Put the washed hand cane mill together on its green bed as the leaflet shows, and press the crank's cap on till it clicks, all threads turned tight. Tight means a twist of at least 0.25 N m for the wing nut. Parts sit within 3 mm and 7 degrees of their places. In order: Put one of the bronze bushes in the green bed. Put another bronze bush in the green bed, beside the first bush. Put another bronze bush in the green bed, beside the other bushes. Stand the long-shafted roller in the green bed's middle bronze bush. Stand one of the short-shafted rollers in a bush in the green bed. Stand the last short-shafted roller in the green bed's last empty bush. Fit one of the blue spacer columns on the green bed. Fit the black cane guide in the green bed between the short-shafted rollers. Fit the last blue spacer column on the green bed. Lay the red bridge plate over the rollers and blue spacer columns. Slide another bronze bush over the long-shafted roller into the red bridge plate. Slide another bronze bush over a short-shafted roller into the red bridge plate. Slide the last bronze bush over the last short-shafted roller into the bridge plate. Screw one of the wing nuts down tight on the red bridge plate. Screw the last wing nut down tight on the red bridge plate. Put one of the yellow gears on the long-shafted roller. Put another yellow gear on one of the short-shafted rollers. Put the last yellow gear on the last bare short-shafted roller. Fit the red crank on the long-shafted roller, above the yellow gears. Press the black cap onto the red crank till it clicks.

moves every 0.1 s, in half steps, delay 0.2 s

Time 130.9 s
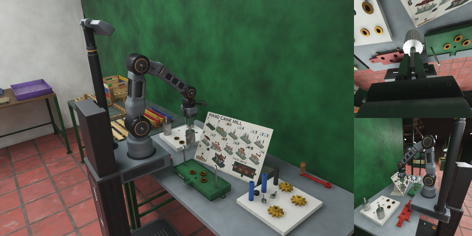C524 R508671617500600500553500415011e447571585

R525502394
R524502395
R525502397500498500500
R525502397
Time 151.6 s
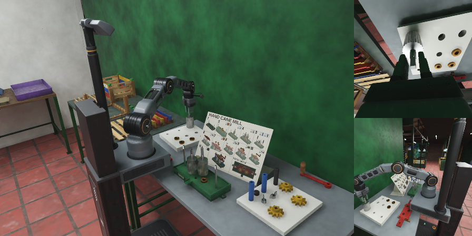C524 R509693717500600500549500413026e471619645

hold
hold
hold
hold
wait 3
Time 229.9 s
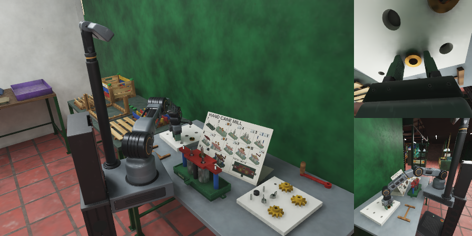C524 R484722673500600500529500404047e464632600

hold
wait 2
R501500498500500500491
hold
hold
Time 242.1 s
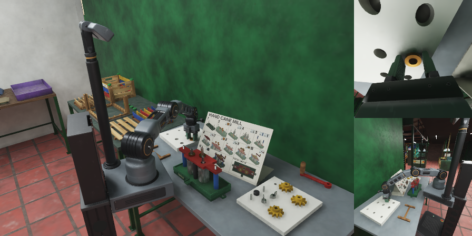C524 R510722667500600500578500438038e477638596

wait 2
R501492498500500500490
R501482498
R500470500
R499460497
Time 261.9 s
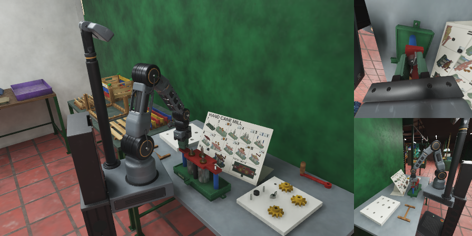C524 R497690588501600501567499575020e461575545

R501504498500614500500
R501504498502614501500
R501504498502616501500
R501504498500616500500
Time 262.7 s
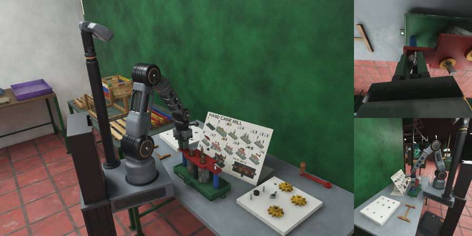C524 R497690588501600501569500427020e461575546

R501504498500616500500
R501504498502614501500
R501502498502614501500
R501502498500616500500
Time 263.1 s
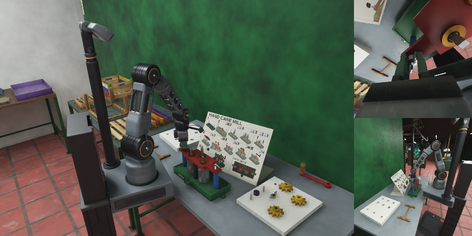C524 R497690588501600501493501400020e461575546

R501502498500616500500
R501502498500614500500
R501502498502614501500
R501502498502616501500
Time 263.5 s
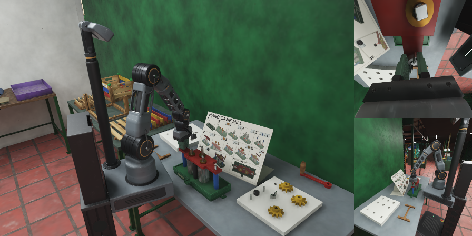C524 R497690588501600501422501437020e461575546

R501502498500616500500
R501502498500608500536
R501502498500568500500
R501502498500528500500
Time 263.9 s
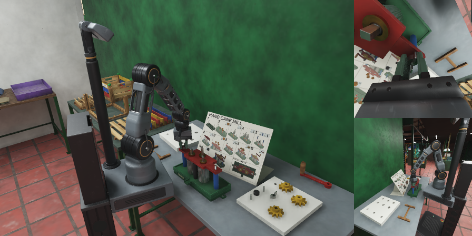C524 R497690588501600501401501515020e461575545

hold
hold
hold
hold
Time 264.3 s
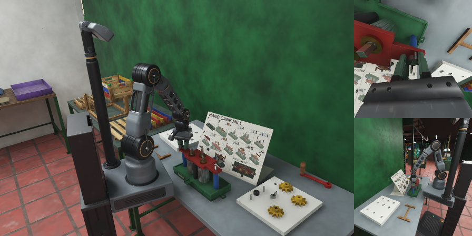C524 R497691588501600501410501544028e461575546

hold
hold
hold
R500500500500492500500
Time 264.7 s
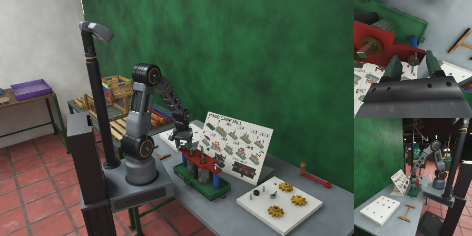C524 R497691588501600501410501544056e462575546

R500500500500454500500
R500500500500412500500
R500500500498390499500
R500500500498386499500
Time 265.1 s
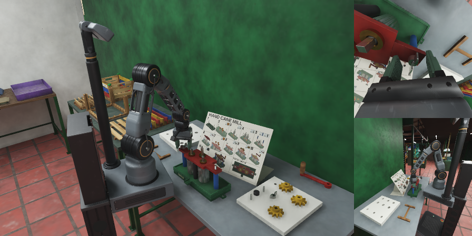C524 R497691588501600501403501524056e461575546

R500500500500386500500
R500500500500386500500
R500500500500386500500
R500500500498386499500
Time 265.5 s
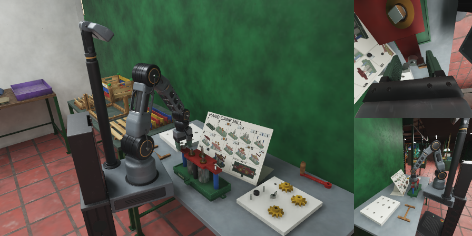C524 R497691588501600501417502444056e461575546

R500500500498386499500
R500500500498386499500
R500500500499386502500
R500500500499386502500
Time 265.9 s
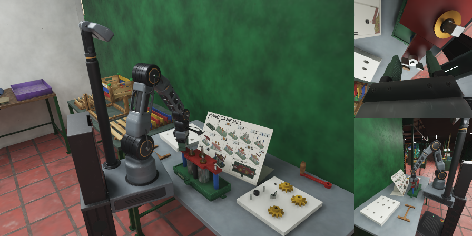C524 R497691588501600501485501401056e461575546

R501500498500386500500
R500500500500386500500
R500500500498386499500
R500500500498386499500
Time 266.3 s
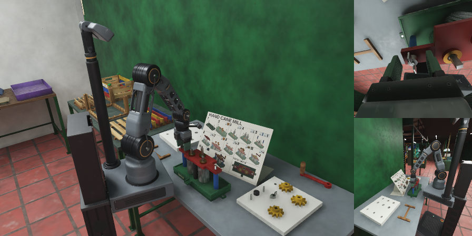C524 R497691588501600501563500423056e462575546

R500500500500386500500
R500500500500386500500
R500500500500388500500
R500500500500386500500
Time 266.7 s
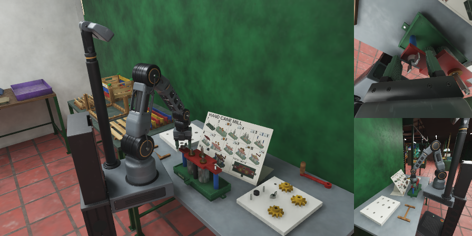C524 R497691588501600501600499495056e462575546

R501500498500386500500
R501500498498386499500
R500500500498386499500
R499500502500386500500
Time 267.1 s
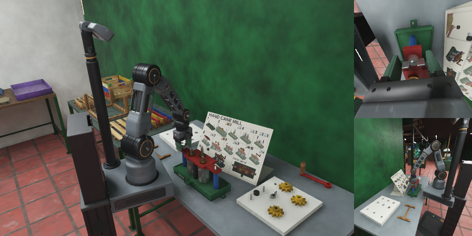C524 R497691588501600501571499570056e462575546

R500500500500386500500
R501500498500386500500
R500500500500386500500
R500500500500394500460
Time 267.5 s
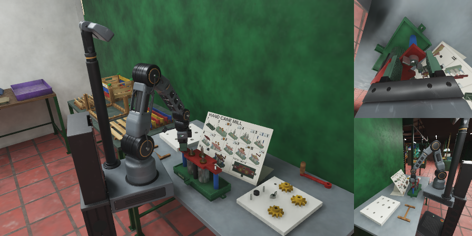C524 R497691588501600501507499600056e462575546

R500500500500432500460
R500500500500472500460
hold
R500500500500500500463
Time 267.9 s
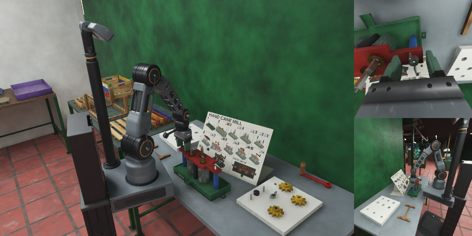C524 R497691588501600501439500580055e462575546

hold
hold
hold
hold
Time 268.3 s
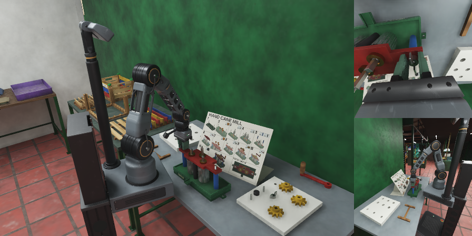C524 R497691588501600501439500579023e462575546

R501498498500546500500
R501498498500592500500
R501498498500614500500
R501498498500616500500
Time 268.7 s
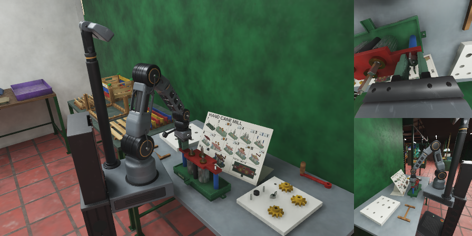C524 R497691588501600501448500586022e462575546

R501498498500616500500
R501498498500616500500
R501498498500616500500
R501498498500616500500
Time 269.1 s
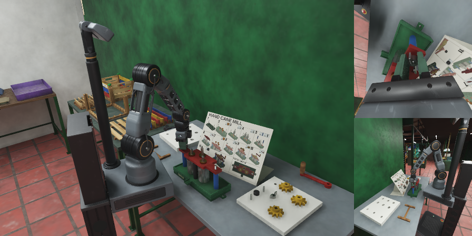C524 R497691588501600501537499593022e462575546

R501498498500616500500
R501500498500616500500
R500500500500614500490
R500500500500614500500
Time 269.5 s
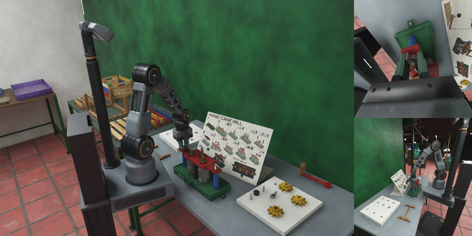C524 R497691588501600501594499534021e462575546

R500500500502614501500
R500500500502614501500
R503500499502616501500
R503500499500616500500
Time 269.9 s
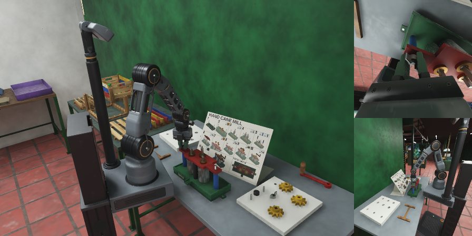C524 R497691588501600501589500454021e462575546

R503500499500614500500
R503500499500614500500
R503500499500614500500
R503500499500614500500
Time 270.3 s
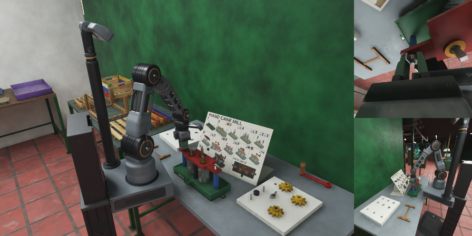C524 R497691588501600501525500403020e462575546

R501500498501614498500
R501500498501616498500
R501500498500616500500
R501500498502614501500
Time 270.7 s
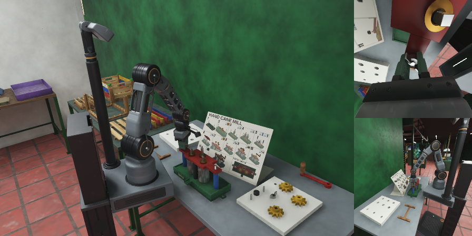C524 R497691588501600501445501416020e462575546

R502500497502614501500
R502500497500614500500
R502500497500614500500
R501500498500608500536
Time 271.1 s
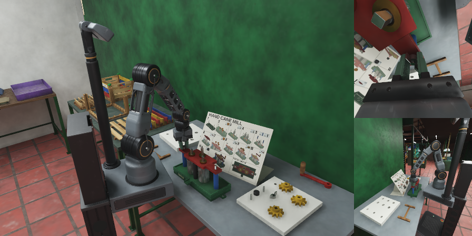C524 R497691588501600501401501485020e462575546

R501500498500570500500
hold
hold
hold
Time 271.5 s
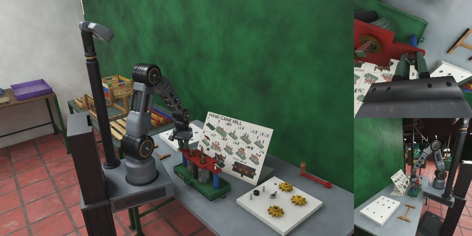C524 R497691588501600501410500544020e462575546

hold
hold
hold
hold
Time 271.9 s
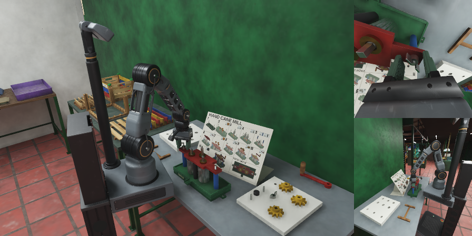C524 R497691588501600501410501544049e462575546

hold
R500500500500494500500
R500500500500454500500
R500500500498412499500
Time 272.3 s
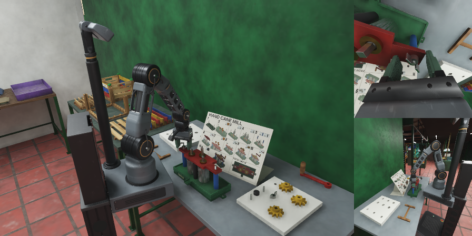C524 R497691588501600501410501544056e462575546

R501500498498390499500
R500500500500386500500
R500500500500386500500
R500500500498386499500
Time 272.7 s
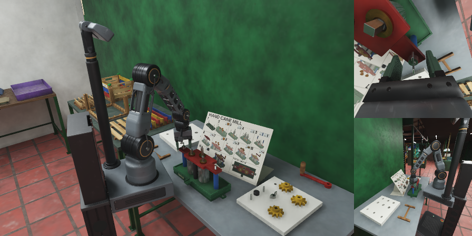C524 R497691588501600501401501483056e462575546

R500500500498386499500
R500500500499386502500
R501500498499386502500
R501500498500386500500
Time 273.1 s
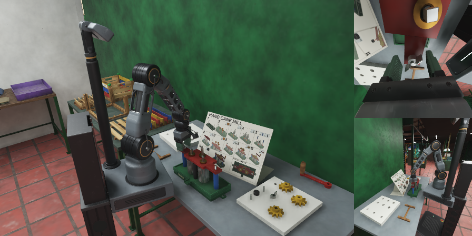C524 R497691588501600501446501416056e462575546

R500498500500386500500
R500498500498388499500
R500500500498386499500
R500500500500386500500
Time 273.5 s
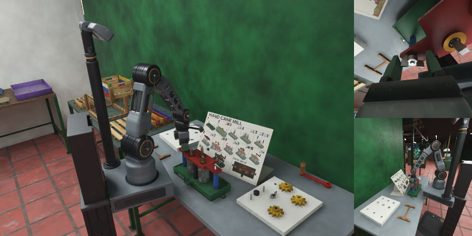C524 R497691588501600501526501403056e462575546

R500500500500386500500
R500500500500386500500
R500500500500386500500
R500500500498386499500
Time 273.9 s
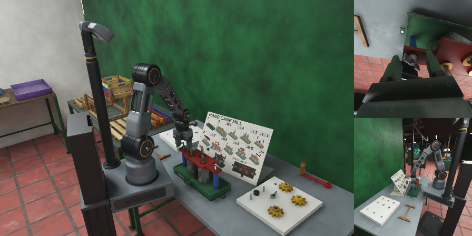C524 R497691588501600501589500454056e462575546

R500500500498386499500
R500500500500386500500
R500500500500386500500
R500500500500386500500
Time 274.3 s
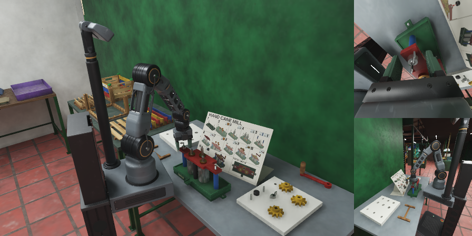C524 R497691588501600501597499525056e462575546

R500500500498386499500
R500500500498386499500
R500500500500386500500
R500500500500386500500
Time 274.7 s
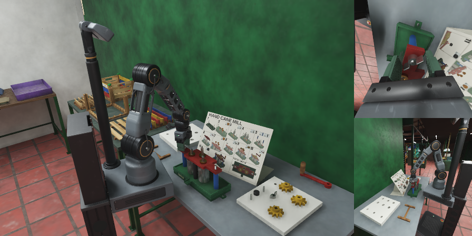C524 R497691588501600500537499593056e462575546

R501500498500388500500
R500500500500394500460
R500500500500432500460
R500500500500472500460
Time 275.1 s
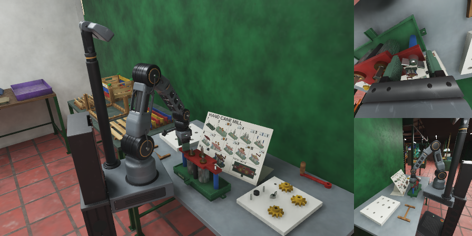C524 R497691588501600501457500590056e462575546

hold
R500500500500500500460
hold
hold
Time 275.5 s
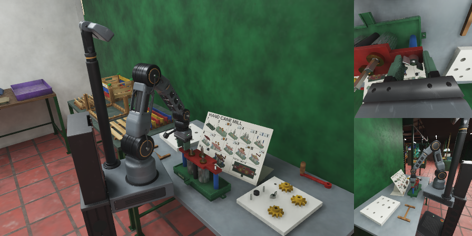C524 R497691588501600501439500579044e462575546

R501500498
hold
hold
R501500498500546500500
R501500498500592500490
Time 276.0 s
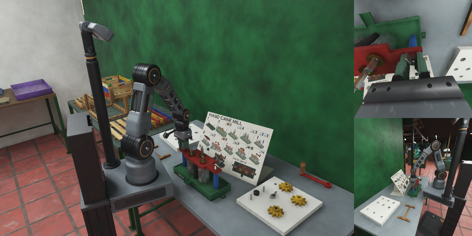C524 R497691588501600501439500579021e462575546

R501500498500614500500
R501500498500616500500
R501500498500616500500
R501500498500616500500
